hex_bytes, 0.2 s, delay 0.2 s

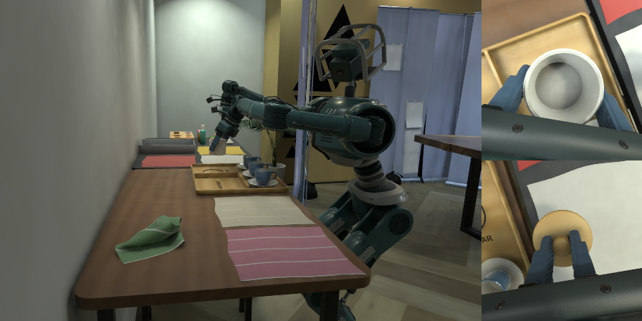R -84 231 1736, -18 98 -2, -17 -1 99, 20. L -93 267 1519, -46 87 20, 41 1 91, 71. Base. Camera 1185, 0 21 98, 100 -2 0

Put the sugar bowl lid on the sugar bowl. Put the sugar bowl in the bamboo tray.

800800800800800800FDF7ED7F6884800800800716800800800
